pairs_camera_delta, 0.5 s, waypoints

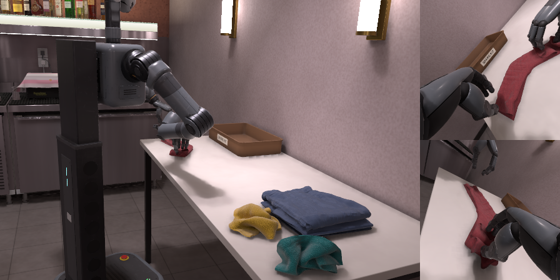R -160 43 1925, 1 90 43, 28 -41 87, 35, tips 17 21 123, 26 73 125, 6 73 125, -15 73 121. L -254 -95 2157, 4 97 25, -100 3 5, 28, tips 17 -25 124, 26 -69 125, 6 -69 124, -15 -69 121. Base. Camera 1367, 4 -97 -25

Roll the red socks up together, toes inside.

R: position x=-1 y=+15 z=+2 rotation rx=+3.3 ry=+0.7 rz=-0.8 grip=-5 thumb thumb_x=+0 thumb_y=+1 thumb_z=+0 index index_x=+0 index_y=-1 index_z=+0 middle middle_x=+0 middle_y=-2 middle_z=+0 ring ring_x=+0 ring_y=-1 ring_z=+0 | L: position x=+0 y=+0 z=+0 grip=+1 thumb thumb_x=+0 thumb_y=+0 thumb_z=+0 index index_x=+0 index_y=+0 index_z=+0 middle middle_x=+0 middle_y=+0 middle_z=+0 ring ring_x=+0 ring_y=+0 ring_z=+0
